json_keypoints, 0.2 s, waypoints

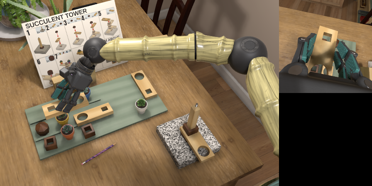R 826 209 218, -9 67 -74, 99 -1 -14, 57. Camera 94 272 1123, 56 -29 -78, -43 -90 2
{"arm": {"points": [836.8, 128.5, 306.4, 787.6, 209.5, 223.4, 863.7, 208.4, 212.7]}}

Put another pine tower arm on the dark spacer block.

{"arm": {"points": [762.2, 65.7, 342.1, 720.6, 146.8, 257.2, 787.4, 145.9, 250.1]}}
